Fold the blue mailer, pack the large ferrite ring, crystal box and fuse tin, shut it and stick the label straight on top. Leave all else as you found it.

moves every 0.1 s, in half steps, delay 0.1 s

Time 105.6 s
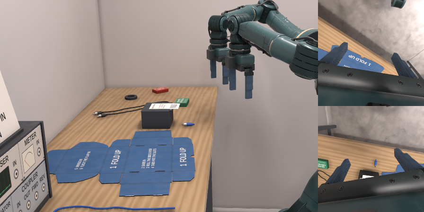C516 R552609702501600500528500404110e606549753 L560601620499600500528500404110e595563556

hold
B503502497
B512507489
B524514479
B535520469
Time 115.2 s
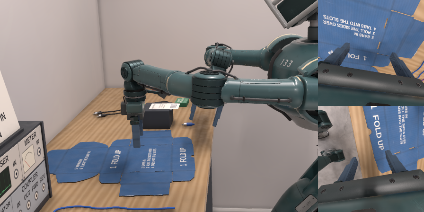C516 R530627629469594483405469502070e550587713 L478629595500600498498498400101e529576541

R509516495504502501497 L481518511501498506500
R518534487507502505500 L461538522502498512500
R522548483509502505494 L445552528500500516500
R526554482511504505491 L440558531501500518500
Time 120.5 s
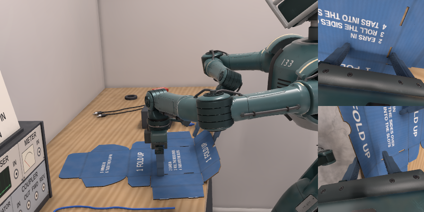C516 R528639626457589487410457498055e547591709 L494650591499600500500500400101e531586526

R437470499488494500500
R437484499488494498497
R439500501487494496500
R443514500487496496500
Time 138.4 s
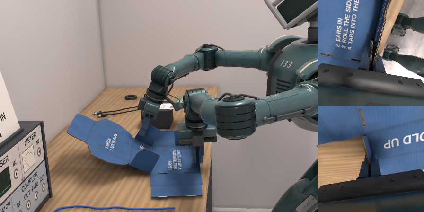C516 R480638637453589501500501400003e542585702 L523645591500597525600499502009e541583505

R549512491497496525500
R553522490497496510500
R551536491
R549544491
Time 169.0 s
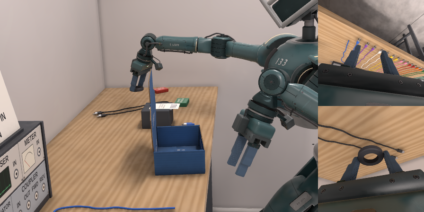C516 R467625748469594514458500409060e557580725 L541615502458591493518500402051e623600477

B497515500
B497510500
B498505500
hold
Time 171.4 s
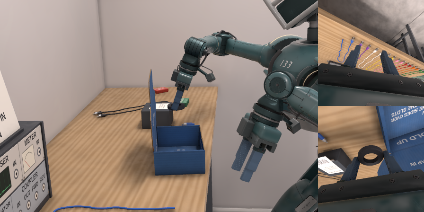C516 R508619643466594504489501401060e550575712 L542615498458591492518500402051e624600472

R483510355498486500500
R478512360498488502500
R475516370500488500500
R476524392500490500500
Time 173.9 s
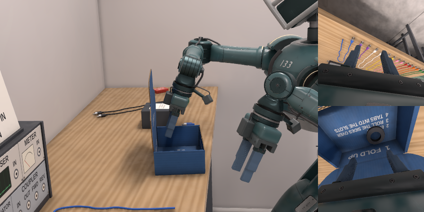C516 R502625611467594503491500400074e533575684 L542615498458591493518500402051e624600472

R511486632499540496500
R511488644499544496500
R511490650499546494500
R511494648499544494500
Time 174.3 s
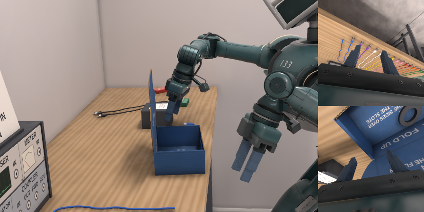C516 R505622641472595511460499408074e545574706 L542615498458591493518500402051e624600472

R510494642499542496500
R511496636499542496500
R511498634499540496500
R510500630497538496500e576504554
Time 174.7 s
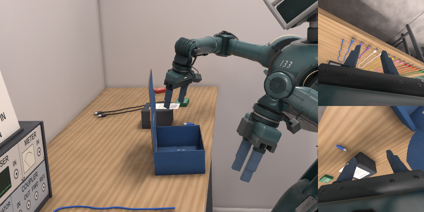C516 R507621672479596518434500425074e562577723 L542615498458591493518500402051e624600472

R511500632497540496497
R511498632498540498497
R512500630498538498500
R510500628498538498500
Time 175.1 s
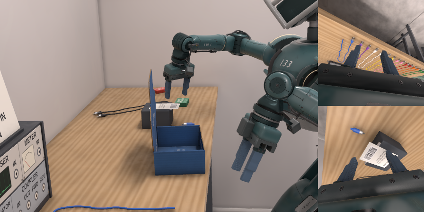C516 R509620701487597520415499448071e578579732 L542615498458591493518500402051e624600472

R510500630498538498500
R512504638498540498500
R512508644496542499500
R513508648496544499500
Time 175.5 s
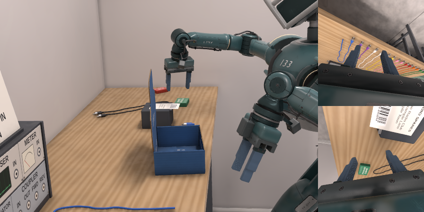C516 R512621731495598520403500477071e588580735 L542615498458591493518500402051e624600472

R511508648498544500500
R510512638498542500500
R510516624498538500500e479494493
R506520598498528500500
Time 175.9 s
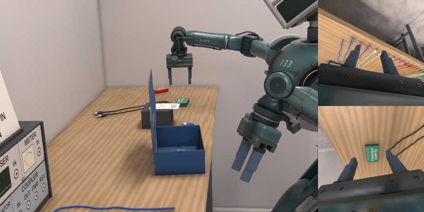C516 R515624762502598517400500509071e587580735 L542615498458591493518500402051e624600472

R504526568500520500500
R499552535502510500500
R497570510
R498550500
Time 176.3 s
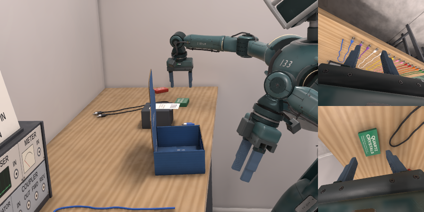C516 R516635772504598517402500518071e584582734 L542615498458591493518500402051e624600472

R498516498
hold
hold
hold
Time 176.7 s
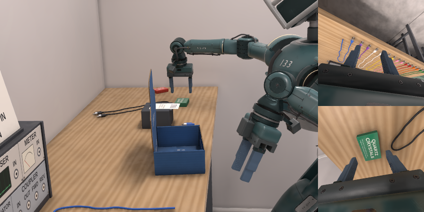C516 R515637771503598517402500518071e584583734 L542615498458591493518500402051e624600472

hold
R500524502
R501550504500502500500
R500560502
R500552500500500500494
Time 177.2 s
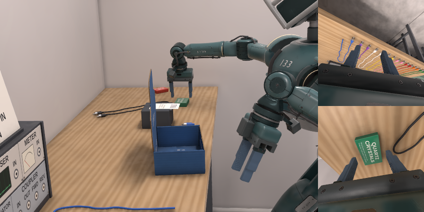C516 R515645772503598517402500519071e583585734 L542615498458591493518500402051e624600472

R500532500
R500514500500500500494
R500504500500500500494
R500500500500500500494
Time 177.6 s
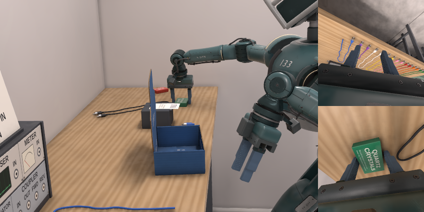C516 R515650772504598517402500518059e582586733 L542615498458591493518500402051e624600472

R500500500500500500494
R500500500500500500494
hold
hold
R500500500500500500494
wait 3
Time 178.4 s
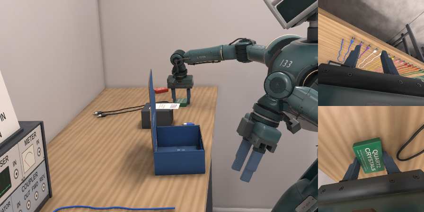C516 R515650772504598517402500518054e582586733 L542615498458591493518500402051e624600472

hold
R500496500
R500474500
R500448500
R500426500
R500416500
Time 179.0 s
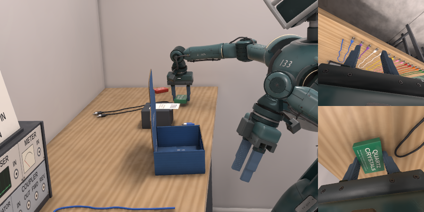C516 R515642772503598517402500518054e583584734 L542615498458591493518500402051e624600472

R500420500
R500432500
R500460500
hold
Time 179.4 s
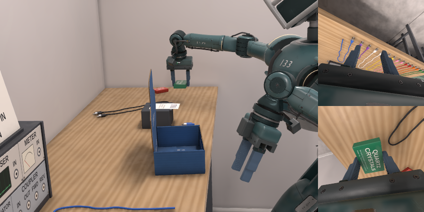C516 R515626772503598517402500518054e583581733 L542615498458591493518500402051e624600472

R500500500
hold
R499498494498498500500
R497494468498488500500
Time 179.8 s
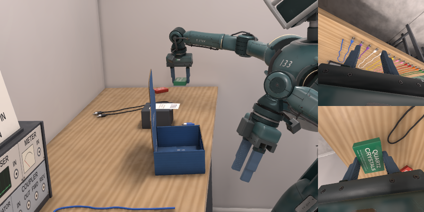C516 R515625771504598517402500518054e583580733 L542615498458591493518500402051e624600472

R497490436500478500500
R497486406500468500500
R496484387500460500500
R494482374500456500500
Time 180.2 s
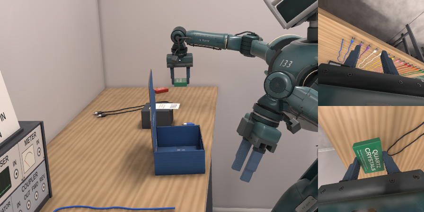C516 R514623752499598518400500495054e589581735 L542615498458591493518500402051e624600472

R493482366498454500500e506492499
R493486366498454498500e493490497
R493490370498454498500
R493494370500456500500
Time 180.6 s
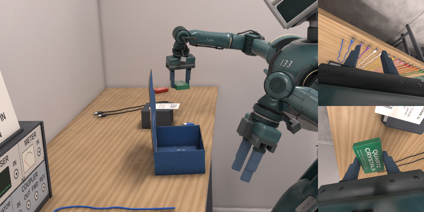C516 R513619723493598516408500461054e588580735 L542615498459591493518500402051e624600472

R493496370500456500500
R493498368498454498500
R493498368498452498500
R493498368498454500500e437484473
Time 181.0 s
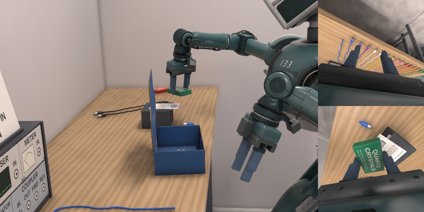C516 R512619695488598513427500432054e578578732 L542615498459591493518500402051e624600472

R495500365498454500500e430480464
R495500363500452500500
R495504363500452500500
R494508359498450500500
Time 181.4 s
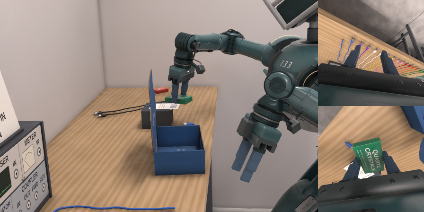C516 R511619664485598508456501410054e561575722 L542615498458591492518500402051e624601472

R494510357498448500500
R493514364498450500500
R494516374500456500500e434494421
R491526394500468500500
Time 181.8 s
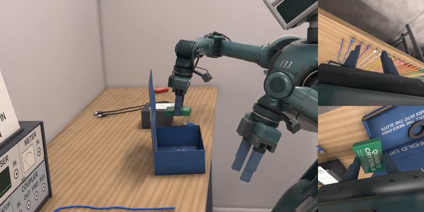C516 R510622634483599502492500400054e544574704 L542615498458591492518500402051e624600472

R489542421498480500500
R489568451
R491586477
R495586493500500502500
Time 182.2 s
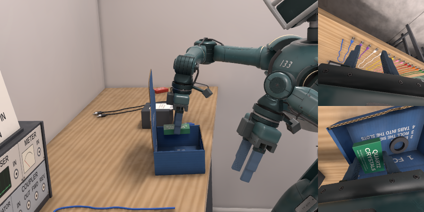C516 R508636622483599500501500400054e538581695 L542615498459591493518500402051e624600472

R498574500
R500552502
R500532502500500500514
R500514500
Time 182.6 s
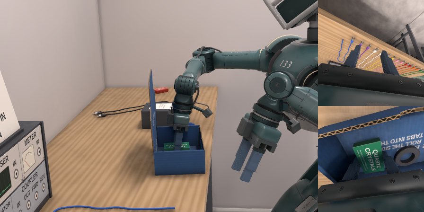C516 R508648622483598500502500400058e537587694 L542615498458591493518500402051e624600472

hold
R500500500
hold
hold
R500464502
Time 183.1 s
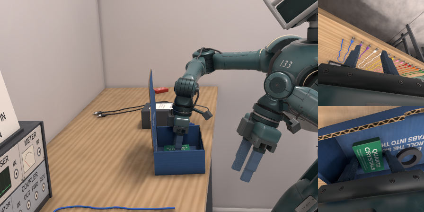C516 R507649622483598500502500400068e537587694 L542615498458591493518500402051e624600472

R500426502
R503400508500502500500
R507398521
R508426557500508502500
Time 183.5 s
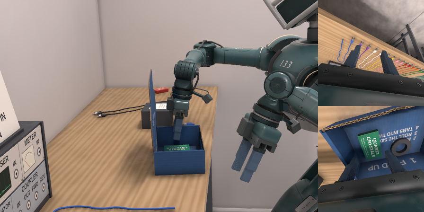C516 R508629624483598500501500400068e539578697 L542615498458591493518500402051e624600472

R503462592500516502504
R499480621501522504500
R496486640501526504504
R495488648501528504500e591500588
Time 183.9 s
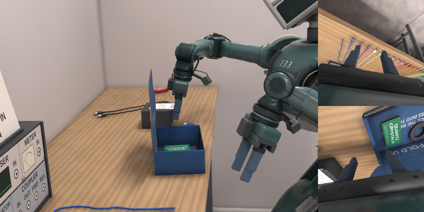C516 R508623649480598503485500401074e553577715 L542615498458591493518500402051e624600472

R495488650503528504500e594498575
R497490646503528504500
R498494642503526504503
R497496638503526504500
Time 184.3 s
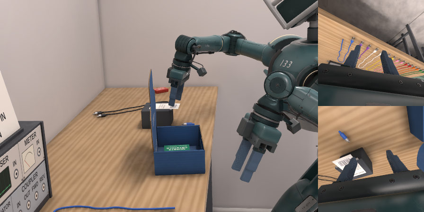C516 R507621682478597508465500406077e573578729 L542615498458591493518500402051e624600472

R497498636503526504500
R497500636503526504500
R497500634503524504503
R497498634505524503500
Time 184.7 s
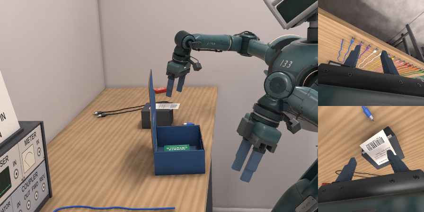C516 R507621712478597513448500415080e587580735 L542615498458591493518500402051e624600472

R497498634505524503500
R497502634505524503500
R497506636505526503504
R497510638505526503500
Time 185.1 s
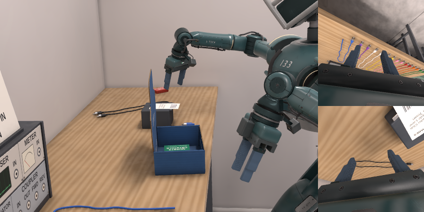C516 R506621742479596520433500426084e592581736 L542615498458591493518500402051e624600472

R498512640505526505500
R497514632505524503500e481494497 Le500498500
R495514622505522503500e471490492
R495510604505520503500
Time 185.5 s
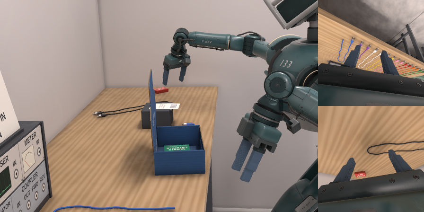C516 R506624771481595526420500440084e588581735 L542615498458591493518500402051e624600472

R495508581502516502503
R496504545502508502500
hold
hold
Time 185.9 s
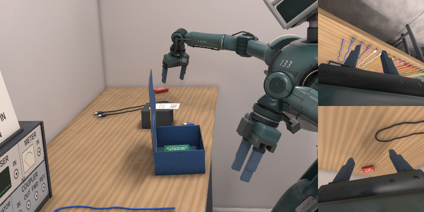C516 R506625782482594529416500446087e583580734 L542615498458591493518500402051e624600472

hold
hold
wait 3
B500499500
B502495500
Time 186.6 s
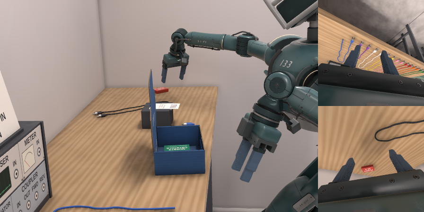C516 R506625782482594529416500446087e583580734 L542615498458591493518500402051e624600472

B503489500
B505484500
B506479499
B507475499
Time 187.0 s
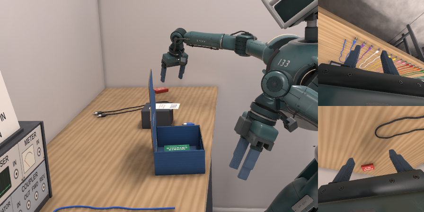C516 R504625787482594529416500446087e582580740 L540615503458591493518500402051e622600478

B508471499
B510468499
B510466499
B510465500
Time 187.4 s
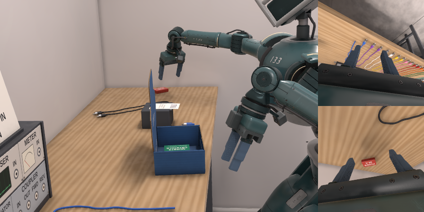C516 R501625801482594529416500446087e578580754 L536615516458591493518500402051e618600492

B510464500
B511465499
B510466499
B509468499
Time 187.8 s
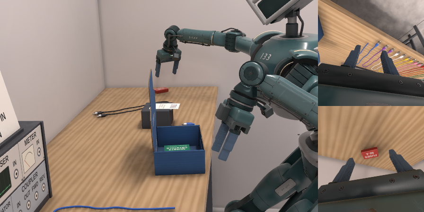C516 R497625817482594529416500446087e574580770 L531615533458591493517500402051e613600508

B508471499
B507475499
B506480500
B505484500
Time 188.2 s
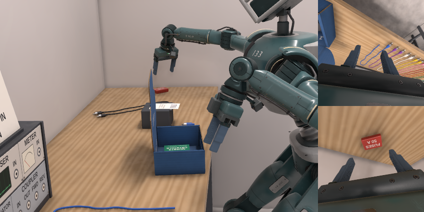C516 R494625830482594529416500446087e571580782 L528615545458591493517500401051e610600519

B504489500
R500500500 B502495500
hold
hold
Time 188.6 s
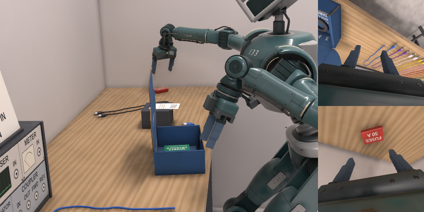C516 R493625834482594529416500446087e570580785 L527615549458591493517500401051e609600522

hold
hold
hold
R500504500
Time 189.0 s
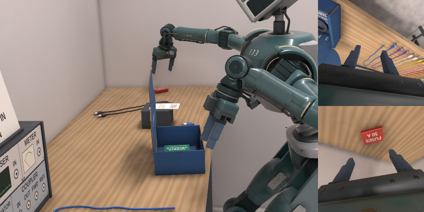C516 R493625834482594529416500446087e570580784 L527615549458591493517500401051e609600522

R495522497
R489542495
R485550494
R487548496
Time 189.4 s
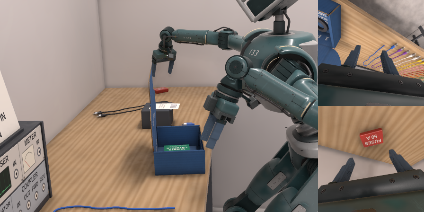C516 R491631833482594529416500446087e569582784 L527615549458591493517500401051e609600522

R493528497
R498508498
hold
hold
